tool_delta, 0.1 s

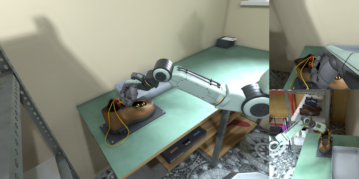R -112 464 593, -52 82 -25, -39 3 92, 0, tips 22 45 129, 25 65 130, 8 53 78, -13 50 69. Base. Camera 622, -7 55 84, 99 13 0

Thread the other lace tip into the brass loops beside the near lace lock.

R500500500500499500500t500502499i501496498m500500500r500500500
